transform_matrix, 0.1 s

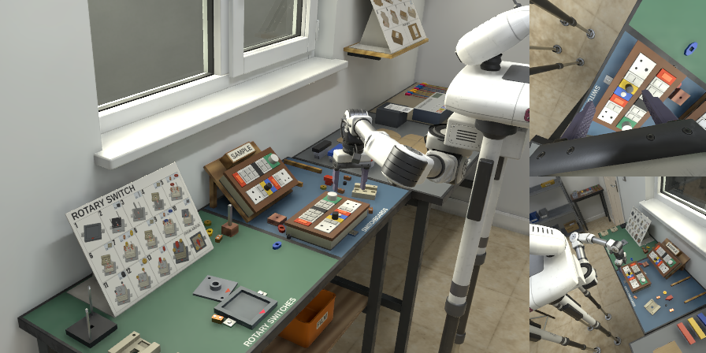R 513 65 182, 0 0 -100, 75 66 1, 81. Base. Camera -41 1643 971, 44 -80 -42, -87 -49 3
matrix: -0.657 0.754 0.004 0.513 0.754 0.657 0.004 0.065 0.000 0.005 -1.000 0.182; gripper: 0.081
base: 0.000 0.000 0.000

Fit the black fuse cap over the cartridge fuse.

matrix: -0.657 0.754 0.001 0.512 0.754 0.657 0.002 0.065 0.001 0.002 -1.000 0.184; gripper: 0.110
